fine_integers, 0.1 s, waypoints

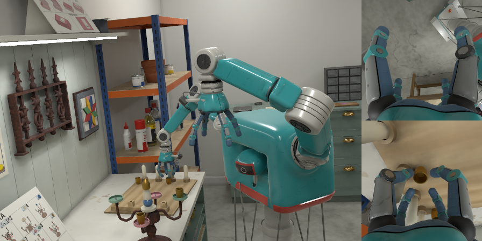R 187 -702 63, 1 0 -100, 99 -16 1, 43, tips 0 -28 123, 28 0 123, 0 28 123, -28 0 123. L 384 274 490, 0 0 -100, 0 -100 0, 126, tips 0 73 123, 73 0 123, 0 -73 123, -73 0 123. Base. Camera 891 1271 774, -37 -91 -20, -91 39 -9
18709,-70155,6343,23854,20309,76,4252,0,-2780,12285,2833,0,12288,0,2813,12298,-2842,0,12256,38355,27411,48991,31410,-5,9,12610,0,7272,12312,7280,0,12308,0,-7279,12309,-7280,0,12308,0,0,0

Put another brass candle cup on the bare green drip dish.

18530,-70165,4744,23942,20198,28,3389,0,-2080,12285,2083,0,12289,0,2013,12298,-2142,0,12256,38373,27407,48983,31409,8,-12,12610,0,7273,12311,7281,0,12308,0,-7279,12309,-7280,0,12308,-21,0,-10
